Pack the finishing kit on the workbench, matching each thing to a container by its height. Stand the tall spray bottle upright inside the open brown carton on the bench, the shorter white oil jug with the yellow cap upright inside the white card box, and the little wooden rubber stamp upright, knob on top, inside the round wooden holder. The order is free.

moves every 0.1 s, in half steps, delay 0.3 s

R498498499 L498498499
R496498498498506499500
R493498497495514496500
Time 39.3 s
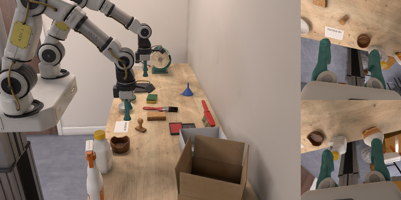C525 R475613466500600500502500400072e412514465 L489608564500600500502500400072e419519556

R486498496492522492500
R483498495489530489500 L496498500
R480498492488534488500
R478498491488536488500
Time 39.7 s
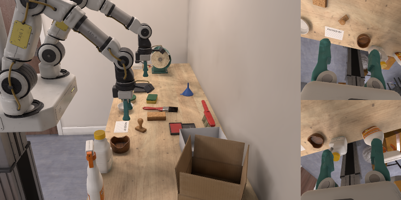C525 R475613466501600498495498400072e411514465 L489608564500600500502500400072e420519556

R478498491488536488500
R476498490487536490500
R474498489487536490500
R472498488486538488500
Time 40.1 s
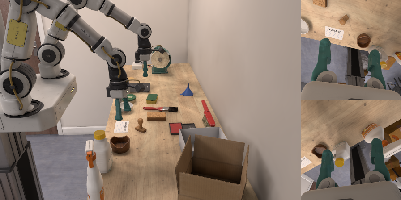C525 R471613464508599488471491405072e406512466 L489608564500600500502500400072e419519556

R470498488486538488500
R469498487488536488500
R466498488487536490500
R468498489487538490500
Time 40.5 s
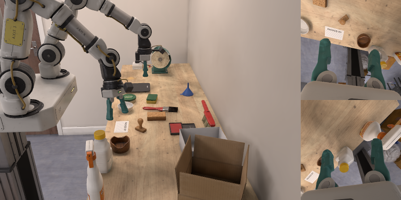C525 R466613462511596476446486417072e402511467 L489608564500600500502500400072e420519556

R470500488488536488500
R470502488488536488500
R472502490488538488500
R472502490488538488500
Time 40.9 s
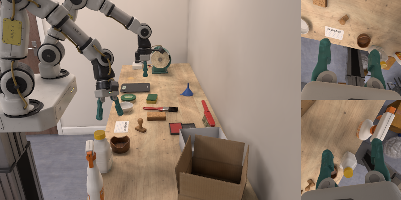C525 R460612460511593466428484433072e398510467 L489608564500600500502500400072e420519556

R473502491487536490500
R474504489485536489500
R476506490485536489500
R477506493488536488500
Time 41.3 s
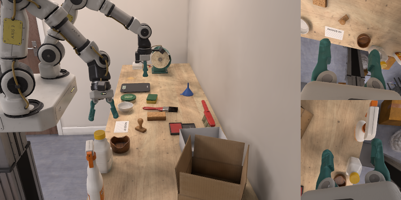C525 R454613458507588454410486459072e398510468 L489608564500600500502500400072e420519556

R479508493488536488500
R479510493488536488500
R482510492488536488500
R483508493489532491500e518510529
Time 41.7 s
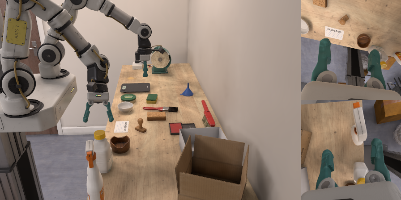C525 R450615456501583444402490484072e400511470 L489608564500600500502500400072e420519556

R486508496492526492500e511510535
R488506497494520493500e508508532
R493504497495512496500e508506518
hold
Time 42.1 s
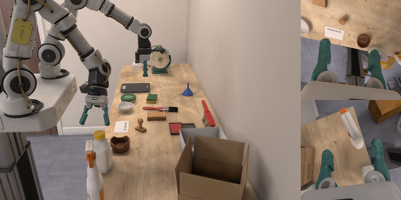C525 R447617455493578438400497507072e405513474 L489608564500600500502500400072e420519556

hold
R498498499
hold
hold
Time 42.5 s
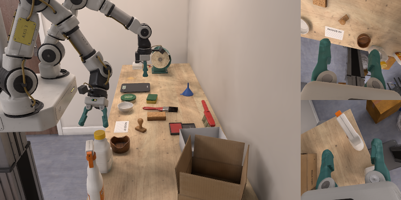C525 R445618455490576436401500516072e406514478 L489608564500600500502500400072e420519556

hold
R494498498
hold
R496498498
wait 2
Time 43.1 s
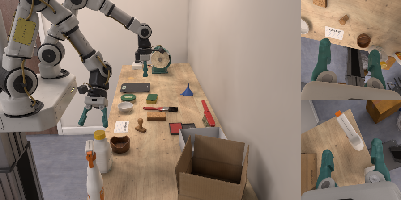C525 R445618454490577436401500516072e406514478 L489608564500600500502500400072e420519556

R496516483
R493536465
R493546456
R494544458
R493536465
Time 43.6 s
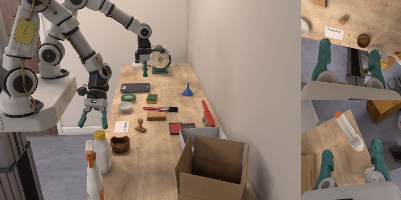C525 R445620452489576436401500516072e407514478 L489608564500600500502500400072e420519556

R493530471
R493526475
R493522480
R496512488
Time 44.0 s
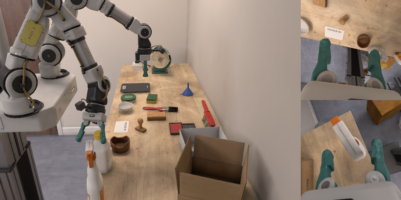C525 R444629444489576436401500516072e414518482 L489608564500600500502500400072e419519556

hold
hold
R497498501500500500460
R496498500500500500460
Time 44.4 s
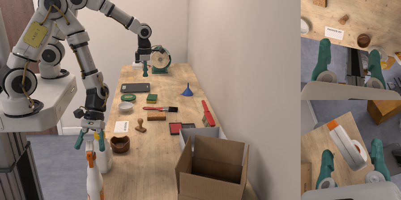C525 R443633441489576436401500516072e418521484 L489608564500600500502500400072e419519556

R498500499500500500460
hold
R498498499500500500460
R498498499501500498465
hold
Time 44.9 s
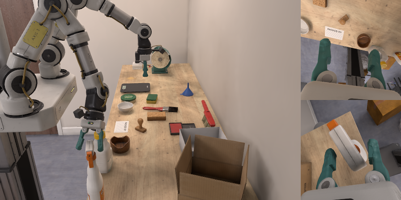C525 R443633441489576436401500516048e418521484 L489608564500600500502500400072e419519556

R496500498500500500500
hold
hold
R498474499
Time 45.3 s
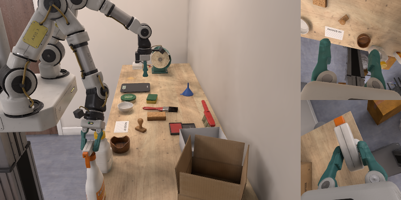C525 R443633441490577437401500516024e418521484 L489608564500600500502500400072e419519556

R498450499500498500500
R500432500500488500500
R508424501500474500500
R533420503499466497500
R559422505499464497500
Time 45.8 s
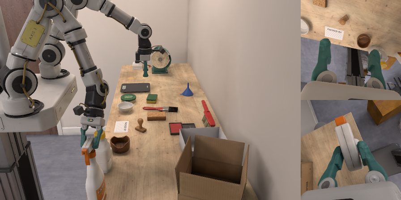C525 R444628441490577437401500515024e414518481 L489608564500600500502500400072e419519556

R578428506498464499500
R586430506499464497500
R588432507498462495500
R584430507498462495500
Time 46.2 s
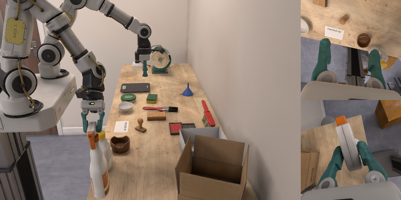C525 R450613441503577437400499494023e400511470 L489608564500600500502500400072e419519556

R586430508499460497500
R588430508501460498500
R592436508499460497500
R594442509498462495500
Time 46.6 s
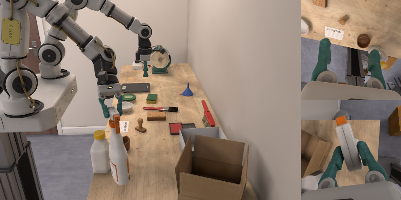C525 R468600442520577439405499468023e397510467 L489608564500600500502500400072e419519556

R593448511500462496500
R591452510499460497500
R591458510499460497500
R591464510499460497500
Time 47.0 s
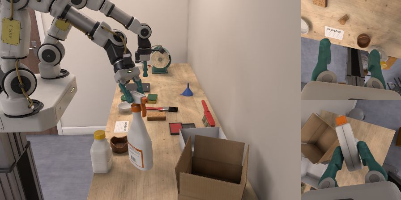C525 R488587443536577447418499443023e399510468 L489608564500600500502500400072e419519556

R593470511499460497500
R591478510499460497500
R593484511500460496500
R593490511500462496500
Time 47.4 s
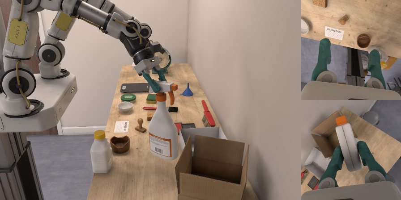C525 R505580445547577458434500425023e407513470 L489608564500600500502500400072e419519556

R598492510499460497500
R599494511499460497500
R596496510501464498500
R585502510502468496500
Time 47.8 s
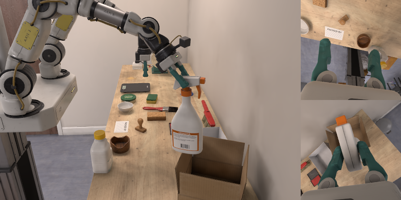C525 R527577447558577475460500408023e420519468 L489608564500600500502500400072e419519556

R558512507502478496500
R531518504502486496500
R507510503
R496500505
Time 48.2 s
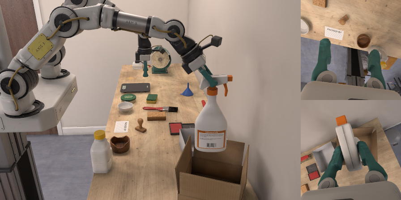C525 R548578449562578491486500401023e436532460 L489608564500600500502500400072e419519556

hold
hold
hold
R497494501499500497500
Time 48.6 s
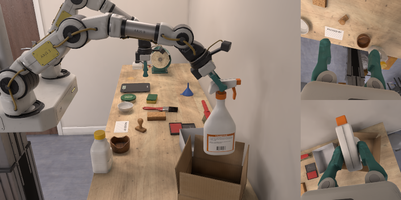C525 R552581449564577495492500400023e440537458 L489608564500600500502500400072e419519556

R496500500501500503500
R493512501504500510500
R493538501505500513500
R496566500
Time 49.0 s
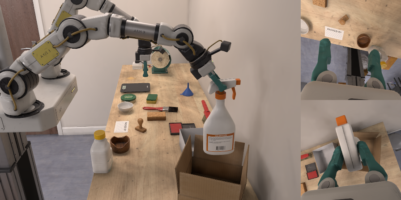C525 R552581449564577495492500400023e440537459 L489608564500600500502500400072e419519556

R496586500
R494592500
R493592501
R493592501
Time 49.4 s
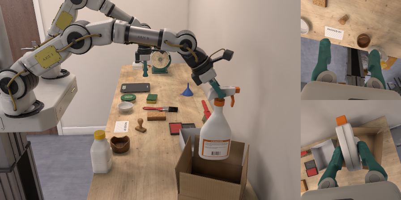C525 R552587449559581497492502400023e443541458 L489608564500600500502500400072e419519556

R493590501
R494584500
R494570500
R493552501
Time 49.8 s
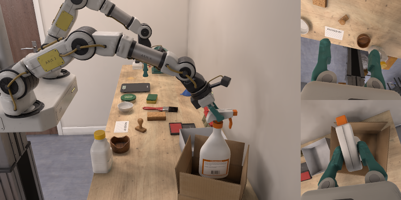C525 R553610449559581497492502400023e446547457 L489608564500600500502500400072e419519556

R493536501
R493524501
R496518500500500500533
hold
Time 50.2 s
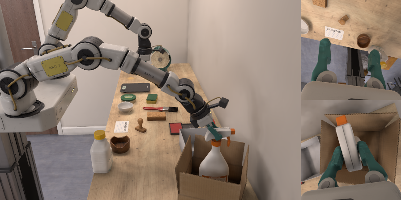C525 R553627449559581497492502400023e449554457 L489608564500600500502500400072e419519556

hold
hold
hold
hold
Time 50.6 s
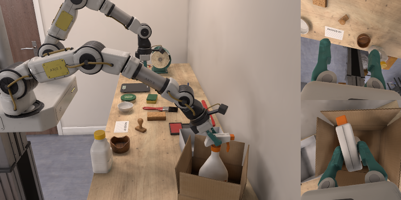C525 R553631449559581496492502400028e450557457 L489608564500600500502500400072e419519556

hold
hold
hold
R496498500
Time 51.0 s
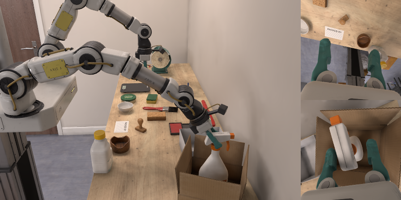C525 R552631449559581497492502400056e450557457 L489608564500600500502500400072e419519556

R494496500 L497502501
R484480502 L492522503499502497500
R469458502 L485548509500506496500
R453438504 L479576515499510493500
R442426504499500502509 L475596518500512489496
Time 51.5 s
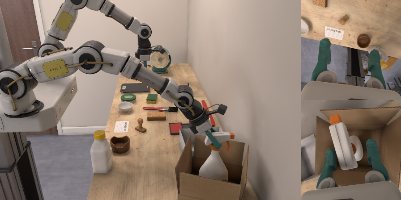C525 R552631449559581497492502400056e450557457 L489609564500600500502500400072e419519556

R440428503 L470606520500512489500
R442438504500500500516 L471608518500514489494
R449454503 L473610519498514488500
R462468502 L473608519498514488500
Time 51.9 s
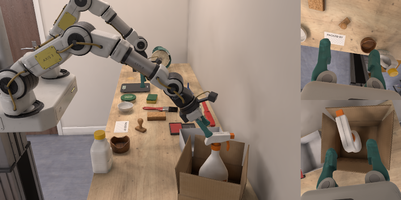C525 R544621450559581496492502400056e443542457 L486623567505600499496499400072e423521558

R478482500 L473600517500512489500
R491492501 L477588514499510491500
L483566510499508493500
L488546508500506494500
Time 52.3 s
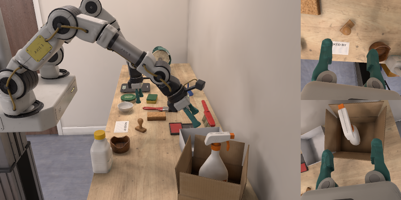C525 R534611450559581496492502400072e435530458 L481646571511599498486499401066e431530565

L491522505500504496497
L493508501
L496498498
hold
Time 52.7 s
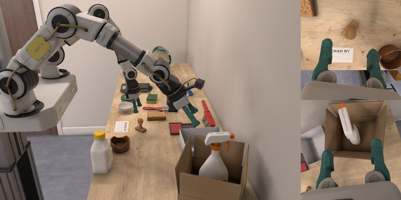C525 R533610451559581496492502400072e434530458 L477662573516599496480500402066e436538572

hold
hold
hold
hold
